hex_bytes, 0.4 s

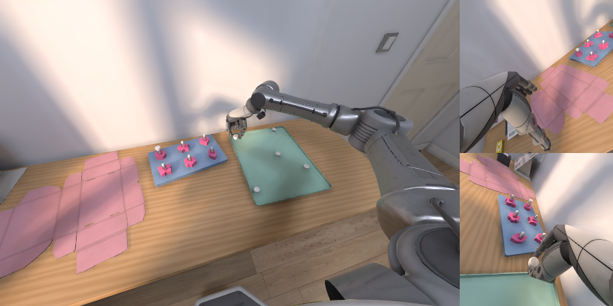R 26 481 602, 0 100 0, -97 0 25, 9, tips 15 32 134, 17 67 136, 7 48 69, -11 46 60. L -566 271 106, 0 100 0, 26 0 -97, 104, tips 9 10 133, 25 -112 135, 7 -113 135, -11 -113 131. Base. Head -15 44. Camera 597, 0 70 71, 100 0 0

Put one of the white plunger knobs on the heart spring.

778C497CB800800800FFF8008008008008008008008008008008008007FB7FE803800800800000800800800800800800800800800800800800800800800800800
